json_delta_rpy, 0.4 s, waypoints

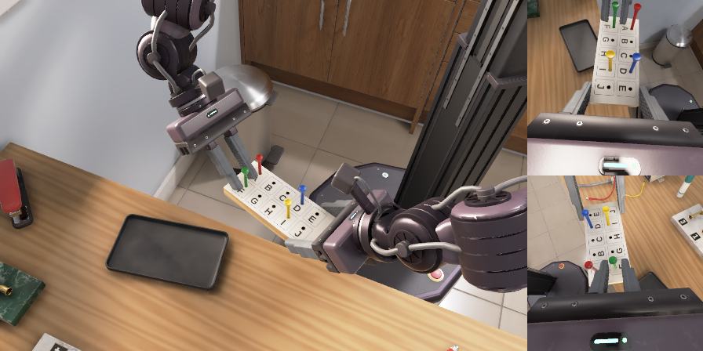R 484 219 204, -34 61 -72, 87 48 0, 19. L 405 319 185, 38 -58 -72, -83 -56 0, 69. Camera 558 636 782, -15 -57 -81, -97 25 0

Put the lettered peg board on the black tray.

{"right": {"position": {"x": 1.8, "y": -3.5, "z": 5.9}}, "left": {"position": {"x": 0.1, "y": 0.3, "z": 0.0}, "rotation": {"roll": -0.1, "pitch": -0.1, "yaw": 0.0}, "grip": 0.54}}
